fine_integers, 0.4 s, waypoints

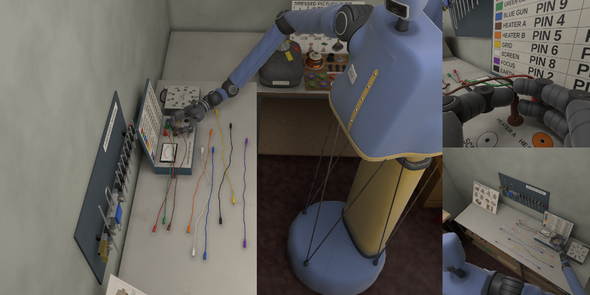R 798 -405 903, 87 49 -8, 49 -87 -7, 0, tips 0 -14 159, 15 5 160, -15 12 161. Base. Camera 898 1048 2503, -14 -62 -77, -97 24 -2
79790,-40457,90289,-20057,-4554,-18255,43,0,-1414,15891,1517,512,16022,-1517,1247,16076,0,0,0

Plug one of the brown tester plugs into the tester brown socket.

79727,-40459,89716,-20065,-4542,-18256,0,0,-1011,15651,1517,231,15831,-1517,866,15879,-3,-5,0
